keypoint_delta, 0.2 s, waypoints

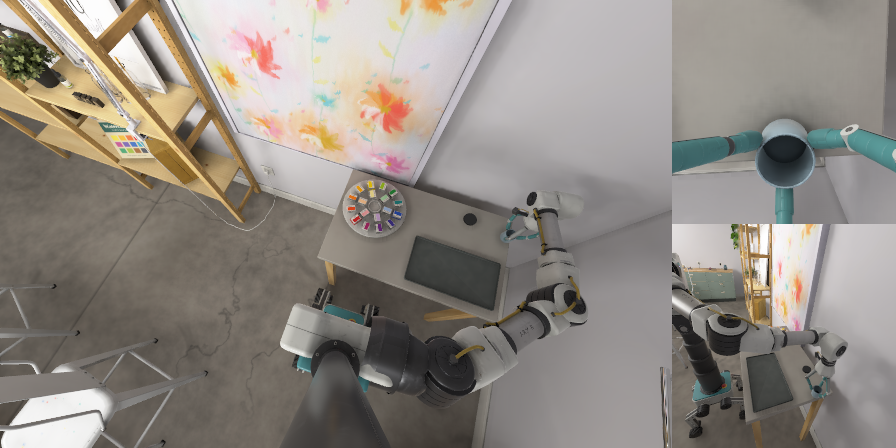R 721 1087 371, 0 100 0, 81 0 59, 43, tips 0 -26 199, 24 14 199, -25 15 199. Base. Camera 1129, -1 93 36, 100 1 0

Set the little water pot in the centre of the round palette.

R500493500512501510487501491t500513496i482489494m518489495 B500500500
